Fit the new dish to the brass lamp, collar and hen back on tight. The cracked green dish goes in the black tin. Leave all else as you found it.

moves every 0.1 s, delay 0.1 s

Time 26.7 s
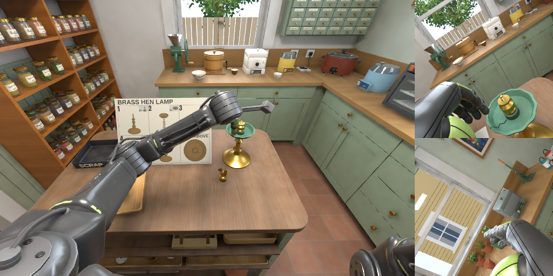C538 R625520272573490567568512428096t515488623i521606624m504606625r487607622l472604602e581597266 L527582379514596524497525403045t515483624i521424626m504423626r488422622l472420609e454579330 E527538

L521489534486497508500
L518499528486497508500
L513508521488498507500
L507510513491499506500
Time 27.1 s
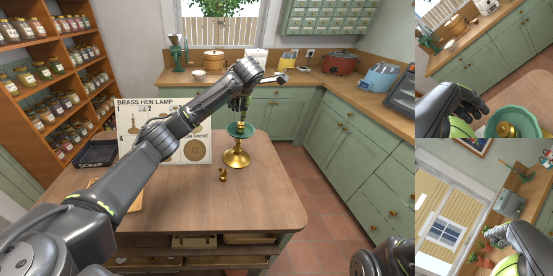C538 R625521272573490567568512428096t515488623i521606624m504606625r487607622l472604602e581597266 L535581391503600504499504400045t515483624i521424626m504423626r488422622l472420609e472566331 E527538

L502506505
hold
hold
hold
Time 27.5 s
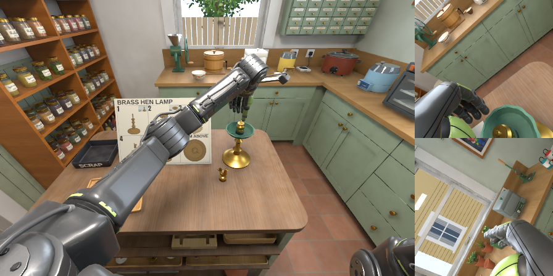C538 R625520272573490567568512428096t515488623i521606624m504606625r487607622l472604602e581597266 L535583393500600500499500400045t515483624i521424626m504423626r488422622l472420609e475565330 E527538

hold
hold
L501500499
hold
hold
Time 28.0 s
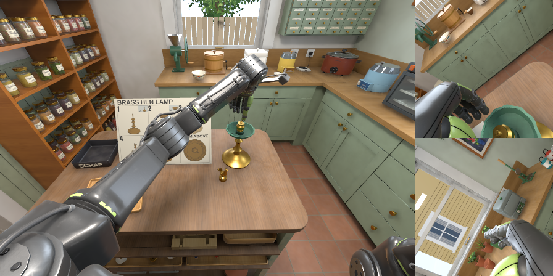C538 R625521272573490567568512428096t515488623i521606624m504606625r487607622l472604602e581597266 L536583393500600500500500400045t515483624i521424626m504423626r488422622l472420609e475565330 E527538

hold
L498506499
L498514500
L498522500
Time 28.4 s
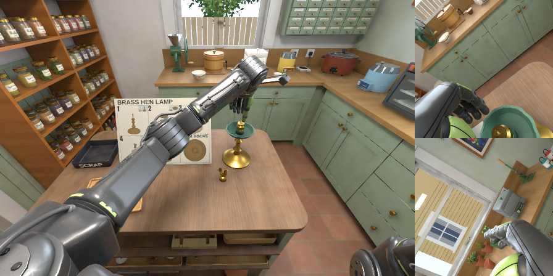C538 R625521272573490567568512428096t515488623i521606624m504606625r487607622l472604602e581597266 L535584393500600500500500400045t515483624i521424626m504423626r488422622l472420609e475566330 E527538

L499526499e495513499
L500524499
L500518499
L499510498
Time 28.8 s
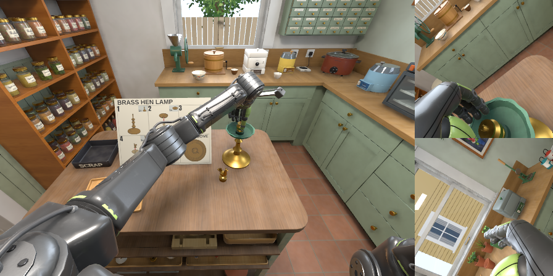C538 R625521272573490567568512428096t515488623i521606624m504606625r487607622l472604602e581598266 L535596393500600500500500400045t515483624i521424626m504423626r488422622l472420609e473572330 E527538

hold
hold
Lt500495500i500506500m500505500r500505500l500506500
hold
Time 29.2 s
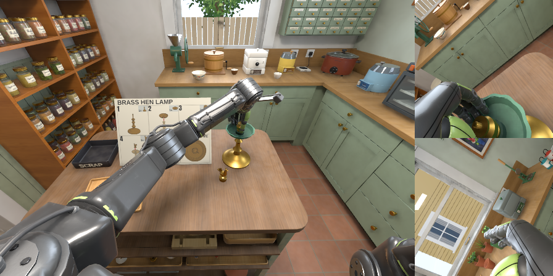C538 R625521272573490567568512428096t515488623i521606624m504606625r487607622l472604602e581598266 L535598393500600500500500400043t515482624i521425626m504424626r488423622l472422609e472573330 E527538

Li500506500m500506500r500505500l500506500
Lt500496500i500506500m500506500r500506500l500505500
Li500506500m500506500r500506500l500506500
Lt500497500i500506500m500506500r500506500l500505500
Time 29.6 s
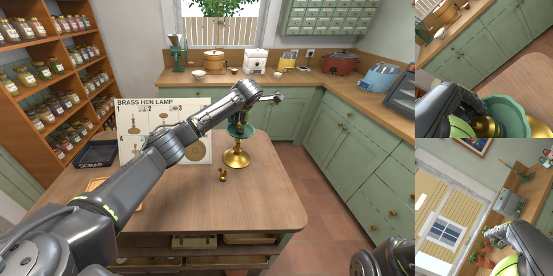C538 R625521272573490567568512428096t515488623i521606624m504606625r487607622l472604602e581598266 L535598393500600500500500400031t515478624i521432626m504431626r488430622l472429609e472573330 E527538

Lt500501500m500506500r500506500l501505500
Li500501499m500506500r500506500l501505500
Lm500506500r500506500l500505500
Lt500498499i500503499m500501499r500506500l500506500
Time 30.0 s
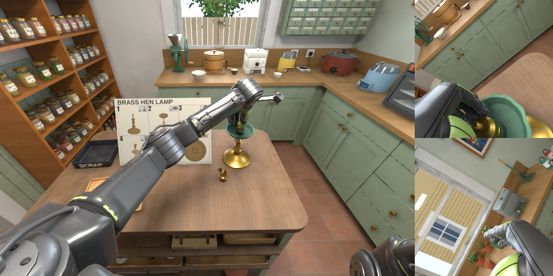C538 R625521272573490567568512428096t515488623i521606624m504606625r487607622l472604602e581598266 L535598393500600500500500400028t515479624i521434625m504438626r488439622l473436609e472573330 E527538

Lt501489498i499508498m500502498
Lt501482496i499511497m500504497l500503500
Lm500505498
Li500511497
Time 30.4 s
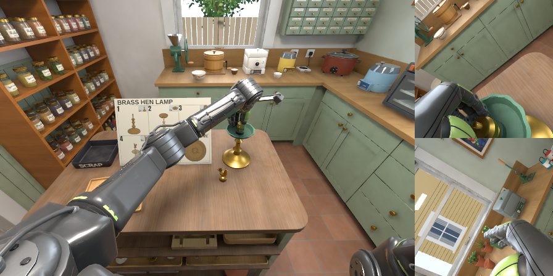C538 R625521272573490567568512428096t515488623i521606624m504606625r487607622l472604602e581597266 L535598393500600500499500400024t515476624i521436625m504438625r488443622l472441609e472573330 E527538

hold
L500497499
L500495499
L500491499
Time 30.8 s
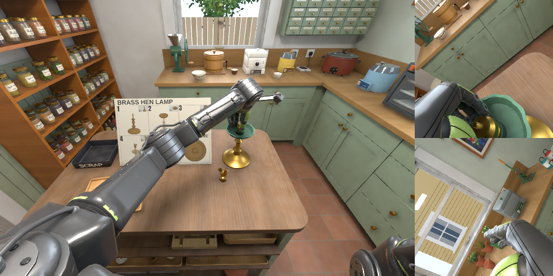C538 R625521272573490567568512428096t515488623i521606624m504606625r487607622l472604602e581597266 L535598393500600500500500400024t515476624i522436625m504438625r488443622l472441609e473573330 E527538

L499489499
L499492498
L500496498t501484496i499511497
Lt501482495i499513496m501505498
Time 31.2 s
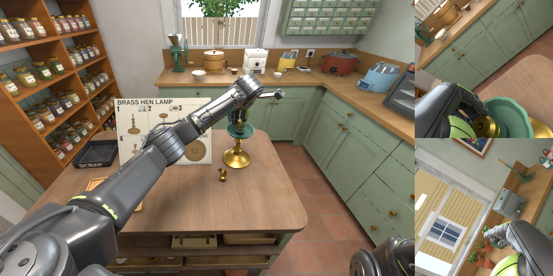C538 R625521272573490567568512428096t515488623i521606624m504606625r487607622l472604602e581597266 L535595393500600500500500400024t515476624i522436625m504438625r488443622l472441609e473571330 E527538

Lt502480495i499514496m501506498
L499496499t502479494
L499488499
L500480499i499515495
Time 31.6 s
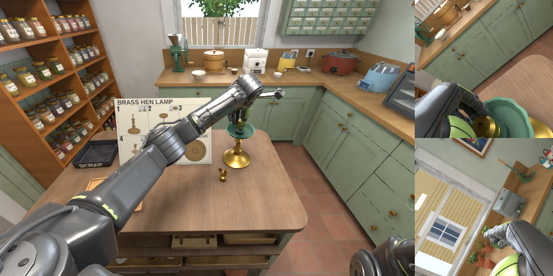C538 R625521272573490567568512428096t515488623i521606624m504606625r487607622l472604602e581597266 L535593393500600500499500400023t515475624i522436626m504438626r488443622l472441609e473570330 E527538

L501474497
L502474495
L510480487500502500500
L520488476500503500500
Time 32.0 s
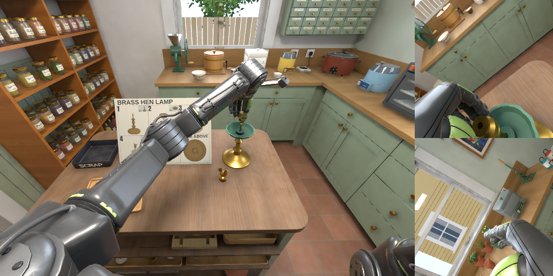C538 R625521272573490567568512428096t515488623i521606624m504606625r487607622l472604602e581597266 L537584391500600500498500400023t515475624i522436626m504438626r488443622l472441609e476565330 E527538

L527496467500504500500
L531505463500505500500e514507494
L530515462500506500500e512511494
L527523464500507500500
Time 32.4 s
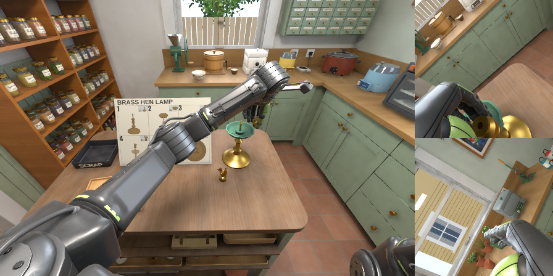C538 R625521272573490567568512428096t515488623i521606624m504606625r487607622l472604602e581597266 L550586376500600500491500400023t515475624i522436626m504438626r488443622l472441609e481569328 E527538

L521531468500507500500
L515538472500507500500
L508543477500507500500
L501546481499507500500
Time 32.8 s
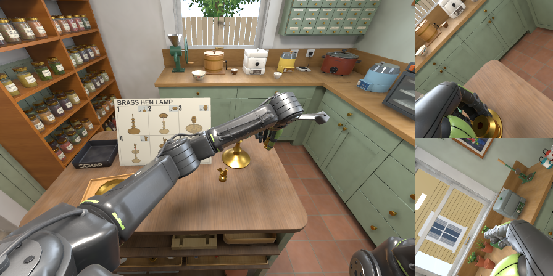C538 R625521272573490567568512428096t515488623i521606624m504606625r487607622l472604602e581598266 L558603364500600501480501402023t515475624i522436626m504438626r488443622l472441609e481580325 E527538

L493547485499507500500
L486547489500506499500e475527496
L479545493500506499500
L475542496500506500500t503480495i498516495
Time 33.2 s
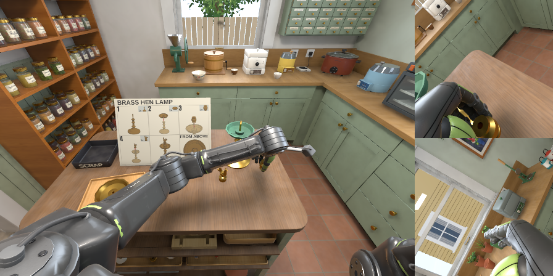C538 R625521272573490567568512428096t515488623i521606624m504606625r487607622l472604602e581598266 L552625359500600500470500404023t515475624i522436626m504438626r488443622l472441609e471593322 E527538

L477534498500504500500
L481527498500503500500
L490520499
L497514499
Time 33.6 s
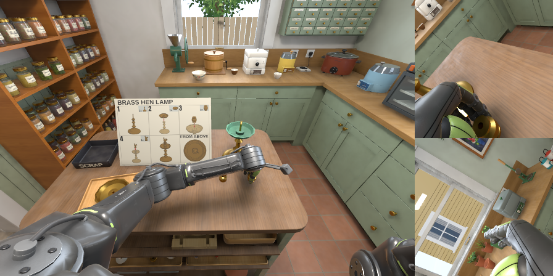C538 R625521272573490567568512428096t515488623i521606624m504606625r487607622l472604602e581598266 L545638358500600500466500406023t516475624i521436626m504438625r488443622l472441609e461600320 E527538

L500506499
hold
hold
hold
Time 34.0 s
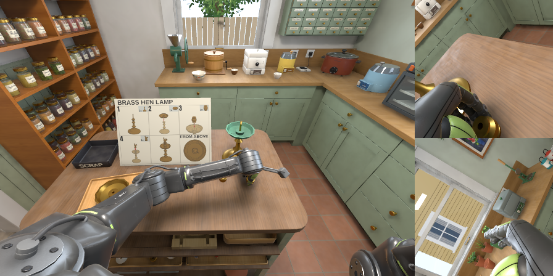C538 R625521272573490567568512428096t515488623i521606624m504606625r487607622l472604602e581598266 L545640358500600500466500406023t516475624i521436626m504438625r488443622l472441609e461601320 E527538

Lt500489497i500508497m500502499
Lt500499500i500500501m500500501
Lt500502500i500498500m500498500r500498500l500498500
Lt500504500i500496500m500496500r500495500l500495500
Lt500509500i500489499m500487499r500484500l500486500
L500496499t500510500i500488499m500486500l500487501
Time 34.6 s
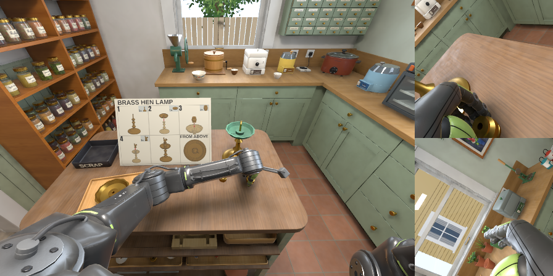C538 R625521272573490567568512428096t515488623i521606624m504606625r487607622l472604602e581598266 L545640358500600500466500406034t516480624i521430626m504433626r488436622l472435609e461601320 E527538

L499488499t499504500i500492500m500490500r500490500l500487500
L499479499t499499500i500498500m500497500r500493500l500492500
L498475498501500498500e497491507
L495474496504500497500
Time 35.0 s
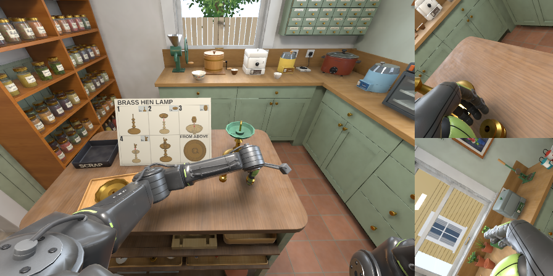C538 R625521272573490567568512428096t515488623i521606624m504606625r487607622l472604602e581598266 L545633358501600501466501406046t515484624i521423626m504423625r488423622l472421610e461598321 E527538

L486475492508498494500
L478474488511496490500
L474470488512495489500
L475463491512495489500
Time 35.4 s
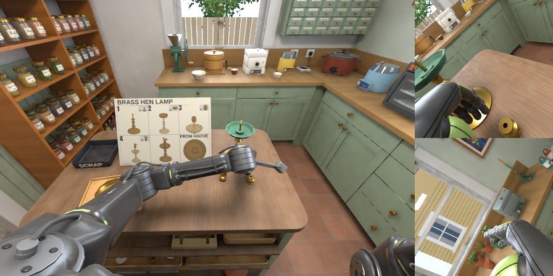C538 R625520272573490567568512428096t515488623i521606624m504606625r487607622l472604602e581597266 L537620354513598516472520406045t515483624i521423626m504423625r488423622l472421610e449599321 E527538

L480456499509494492500
L485453508506493495500e495485508
L491452517503492496500e504479512
L496455524500492498500e512477513
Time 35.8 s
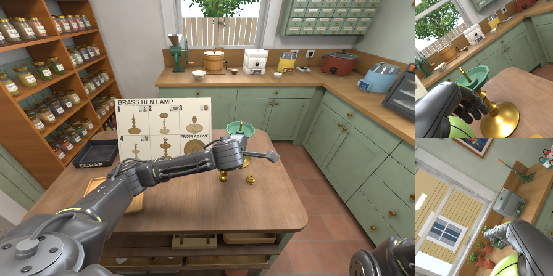C538 R625521272573490567568512428096t515488623i521606624m504606625r487607622l472604602e581598266 L531601358521594528484532407045t515483624i521423626m504423625r488423622l472421610e446593324 E527538

L501460531499493499500e518477513
L504464536498493500500
L506470540494494503500
L508476543490494506500
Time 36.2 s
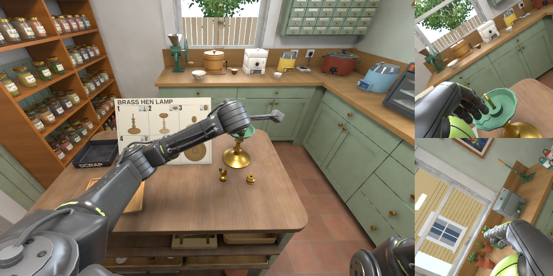C538 R625520272573490567568512428096t515488623i521606624m504606625r487607622l472604602e581598266 L531587372518595527493528404045t515483624i521423626m504423625r488423622l472421610e452586328 E527538

L509485542487494508500
L509493536486496509500
L507500528487497508500
L504505520490498507500
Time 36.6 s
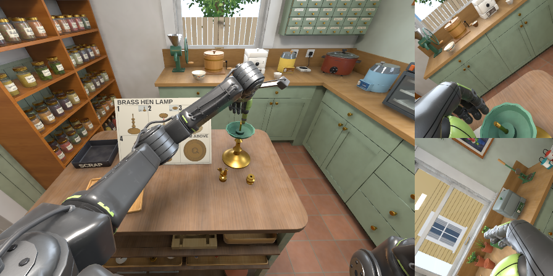C538 R625521272573490567568512428096t515488623i521606624m504606625r487607622l472604602e581597266 L535582390503600505499505400045t515483624i521423626m504423625r488423622l472421610e471568331 E527538

L502505510495499504500
hold
hold
hold
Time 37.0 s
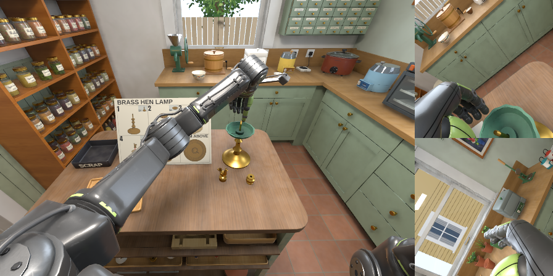C538 R625521272573490567568512428096t515488623i521606624m504606625r487607622l472604602e581597266 L535583393500600500499500400045t515483624i521423626m504423625r488423622l472421610e475565330 E527538

hold
hold
L499509499
L498519499
L499529499
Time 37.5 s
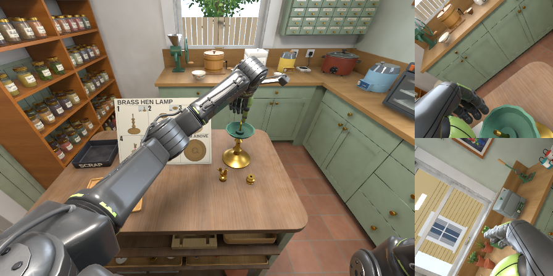C538 R625521272573490567568512428096t515488623i521606624m504606625r487607622l472604602e581597266 L535587393500600500500500400045t515483624i521423626m504423625r488423622l472421610e474568330 E527538

L499533499
L499532499e495515498
L500524499
L499512499
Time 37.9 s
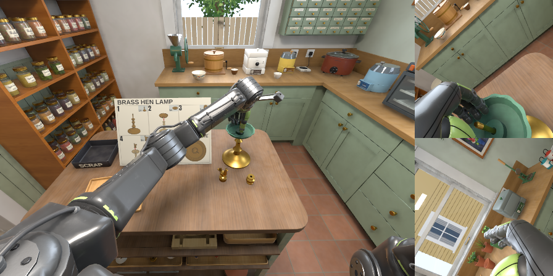C538 R625521272573490567568512428096t515488623i521606624m504606625r487607622l472604602e581597266 L535600393500600500499500400045t515483624i521423626m504423625r488423622l472421610e472575329 E527538

L499504498
Lt500494500i500505500m500505500r500506500l500503500
hold
Li500505500m500505500r500506500l500504500
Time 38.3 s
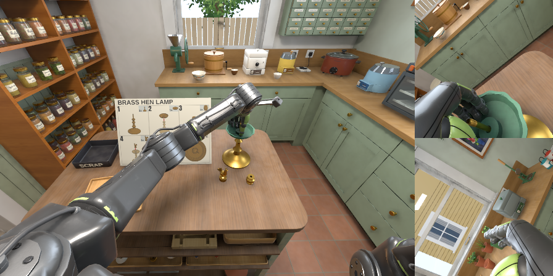C538 R625521272573490567568512428096t515488623i521606624m504606625r487607622l472604602e581598266 L535601393500600501499501400040t515481624i521426625m504426625r488426622l472422610e472575330 E527538

Lt500496500i500505500m500505500r500506500l500504500
Lt500496500i500505500m500505500r500506500
Lt500501500i500505500m500505500r500506500l500504500
Li500501500m500505500r500506500l501505500
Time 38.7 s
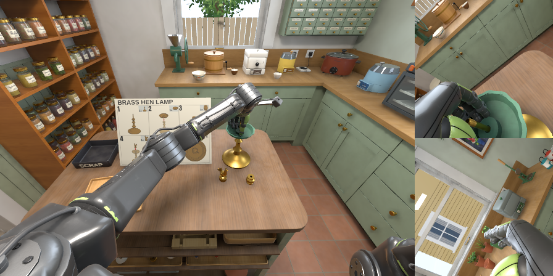C538 R625521272573490567568512428096t515488623i521606624m504606625r487607622l472604602e581598266 L535602393500600500499500400031t514477624i521431626m504432626r488433622l472427610e472575330 E527538

Lt501499500i500502500m500501500l501507500
Lt501488498i500506499m500502499l500507500
Lt502477495i500511497m500504498
Lt503471491i499515495m500507497
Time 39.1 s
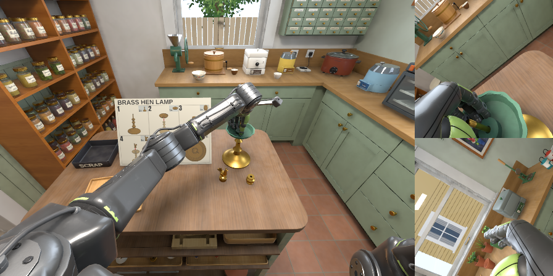C538 R625521272573490567568512428096t515488623i521606624m504606625r487607622l472604602e581598266 L535602393500600500499500400029t514477624i521432626m504434626r488438622l472435610e472575329 E527538

Li499515495
Lt504472491i499517495m500509497r500501500l500502500
hold
L499500500
L499497500
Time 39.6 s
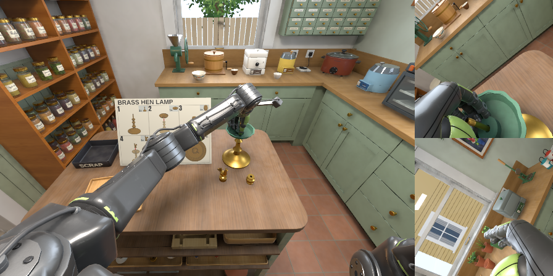C538 R625521272573490567568512428096t515488623i521606624m504606625r487607622l472604602e581598266 L535602393500600500499500400027t514475624i521432625m504434625r488439622l472438610e472575330 E527538

L499493500
L499489499t503476492i499516495m501508497
L499487499t503474491i499517495
Lt503472491
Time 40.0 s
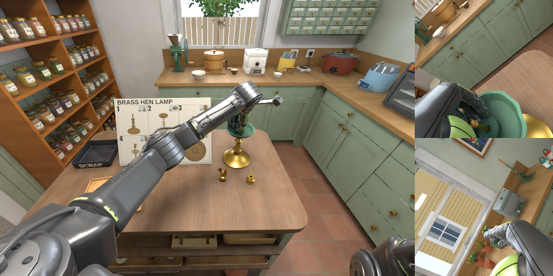C538 R625521272573490567568512428096t515488623i521606624m504606625r487607622l472604602e581597265 L535600393500600500499500400027t515475624i521432626m504434625r488439622l472438610e472574329 E527538

hold
L500496499m500508497
hold
L500491499
L500482499
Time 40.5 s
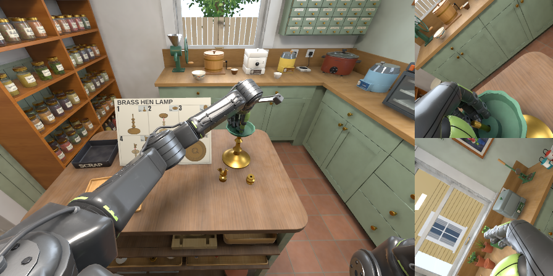C538 R625521272573490567568512428096t515488623i521606624m504606625r487607622l472604602e581597266 L535599393500600500500500400027t515475624i521432626m504434625r488439622l472438610e472573329 E527538

L500473499
L500467499
L497467498
L491473496
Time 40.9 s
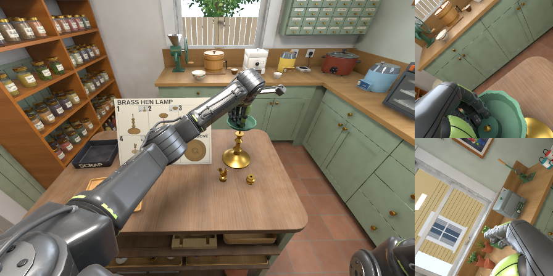C538 R625521272573490567568512428096t515488623i521606624m504606625r487607622l472604602e581597266 L535588393500600500500500400026t515475624i521432626m504434625r488439622l472438610e474567330 E527538

L480478491500499500500
L466481486
L457485483t501474491i499519494m501509497
L451488481499499500500e457506503
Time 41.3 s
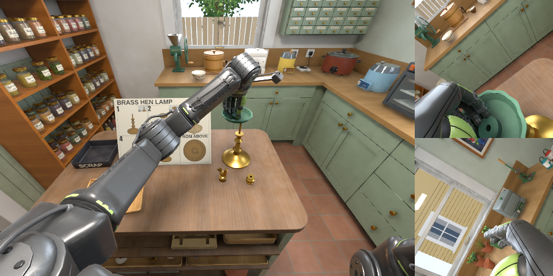C538 R625521272573490567568512428096t515488623i521606624m504606625r487607622l472604602e581597265 L524580389500600501500501400026t515474624i521432626m504434625r488439622l472438610e462569332 E527538

L450491481499498500500
L449492482
L450493482500499500500e449498495
L450493483500499500500e443488492
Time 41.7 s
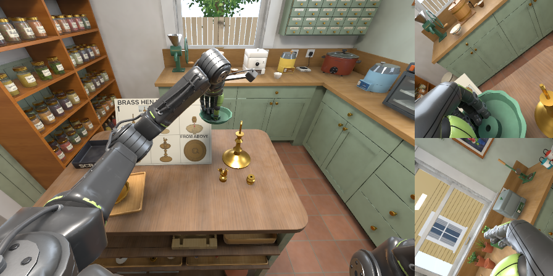C538 R625521272573490567568512428096t515488623i521606624m504606625r487607622l472604602e581598265 L503577381500600501502501400026t515474624i521432626m504434626r488439622l472438610e441571331 E527538

L449494484499498500500e441484487
L448497484e447489483
L448498485499498500500e451494479
L449499487
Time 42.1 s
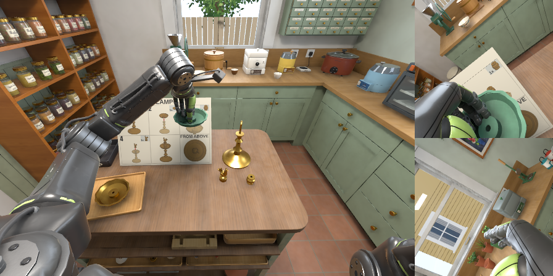C538 R625521272573490567568512428096t515488623i521606624m504606625r487607622l472604602e581598266 L480576375500600500505500400026t515474624i521432626m504434626r488439622l472438610e417566323 E527538

L449500488500499500500
L449502488500498500500
L449503489
L448504490500499501500
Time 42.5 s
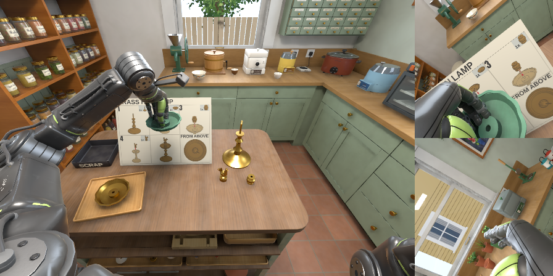C538 R625520272573490567568512428096t515488623i521606624m504606625r487607622l472604602e582597266 L458578370501600500507500400026t515474624i521432626m504434626r488439622l472438610e397562308 E527538

L448505492500498501500
L449506493500498500500
L450508495
L449510497500498500500
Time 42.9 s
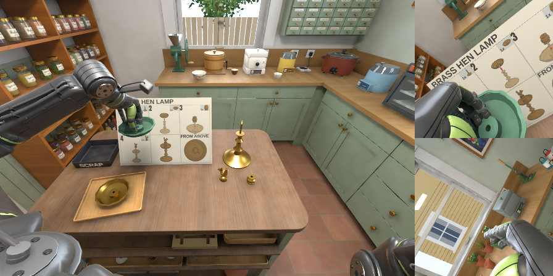C538 R625520272573490567568512428096t515488623i521606624m504606625r487607622l472604602e582598266 L438581367500600500509500400026t515474624i521432626m504434626r488439622l472438610e385553292 E527538

L450511499
L450513501500498500500
L451515504
L452517506501498501500
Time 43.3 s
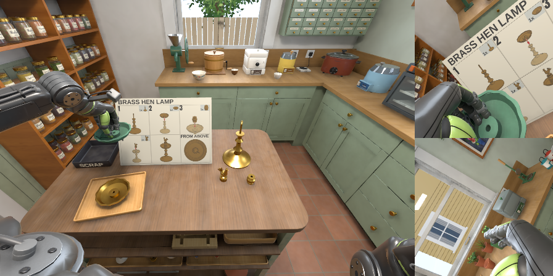C538 R625520272573490567568512428096t515488623i521606624m504606625r487607622l472604602e582598266 L415588368500600499512499401026t515474624i521432626m504434626r488439622l472438610e380541277 E527538

L454518509
L456520512500499500500
L458522515500498500500
L461524518
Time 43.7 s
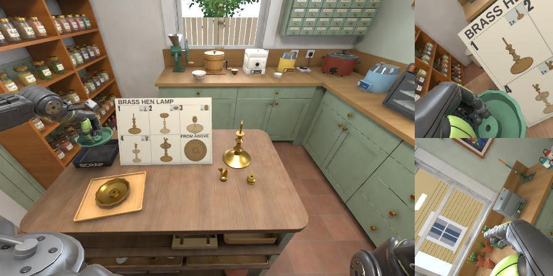C538 R625520272573490567568512428096t515488623i521606624m504606625r487607622l472604602e582598266 L394597372501600500514500401026t515474624i521432626m504434626r488439622l472438610e380540274 E527538

L464525522
L468527526500499501500
L473528529500498501500
L479529531
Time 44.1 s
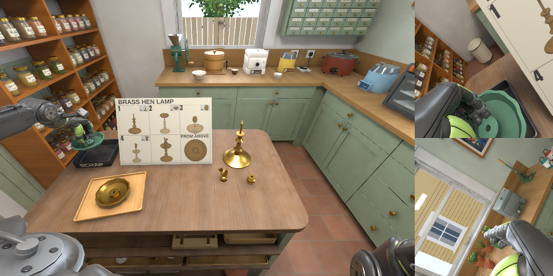C538 R626520272573490567568512428096t515488623i521606624m504606625r487607622l472604602e582598266 L376611384500600499516499401026t515474624i521432626m504434626r488439622l472438610e383551288 E527538

L486525528501499500500
L493520520501499500500
L498512511
hold
